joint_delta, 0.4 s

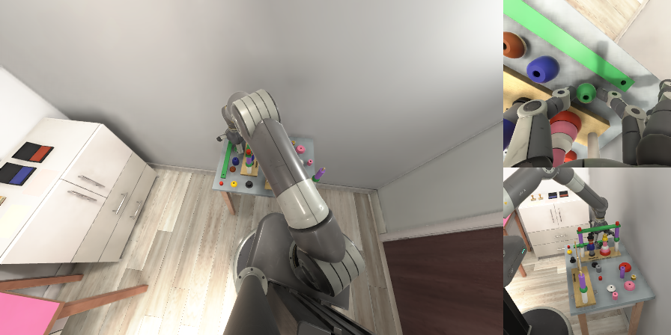R joints -49 60 -10 78 -1 51 -20, 537 444 32, 0 0 -100, 75 67 0, 32, tips 0 -31 176, 30 123 158, 0 25 178, -30 123 159. Torso joints 769. Camera 2 177 869, 45 15 -88, 31 -95 0

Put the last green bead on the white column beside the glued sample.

R490432489517467563492484t500510497i500488510m500486496r500488510
